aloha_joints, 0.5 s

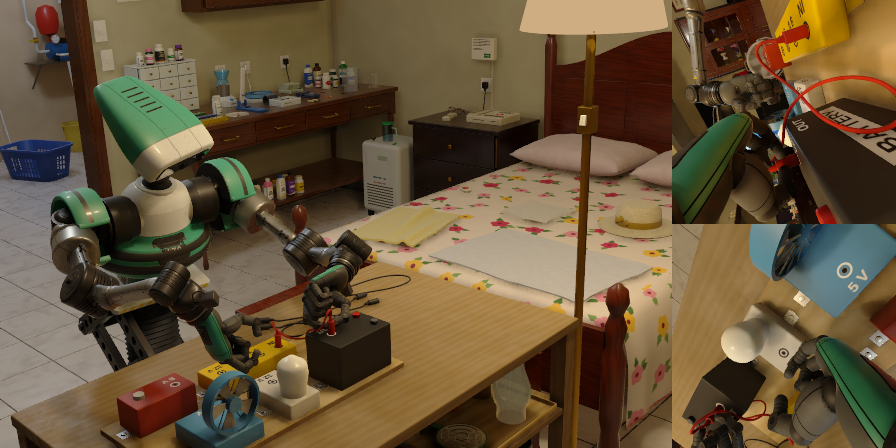R joints 92 21 -36 45 -104 93 -79, 727 -128 124, 5 95 -31, 19 -31 -93, 12, tips 17 28 106, 18 66 108, 6 43 74, -10 40 66, -21 39 60. L joints 78 12 -29 61 81 -60 -121, 770 11 124, 84 -35 -41, 40 92 3, 1, tips 17 -35 106, 18 -57 109, 7 -44 66, -10 -42 58, -22 -42 52. Torso joints 129. Camera 1944 -902 815, -74 59 -31, 64 77 -5
[1.356, 0.202, -0.506, 1.064, 1.408, -1.052, -2.118, 0.01, 0.017, -0.035, 0.106, 0.018, -0.057, 0.109, 0.007, -0.044, 0.066, -0.010, -0.042, 0.058, -0.022, -0.042, 0.052, 1.606, 0.359, -0.629, 0.788, -1.816, 1.627, -1.371, 0.12, 0.017, 0.028, 0.106, 0.018, 0.066, 0.108, 0.006, 0.043, 0.074, -0.010, 0.040, 0.066, -0.021, 0.039, 0.060, 0.129]

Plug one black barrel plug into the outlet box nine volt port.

[1.357, 0.203, -0.508, 1.065, 1.407, -1.054, -2.115, 0.12, 0.018, -0.028, 0.106, 0.017, -0.066, 0.108, 0.007, -0.043, 0.074, -0.010, -0.040, 0.064, -0.021, -0.040, 0.057, 1.605, 0.359, -0.629, 0.788, -1.816, 1.627, -1.371, 0.12, 0.017, 0.028, 0.106, 0.018, 0.066, 0.108, 0.006, 0.044, 0.074, -0.010, 0.041, 0.066, -0.021, 0.039, 0.059, 0.129]
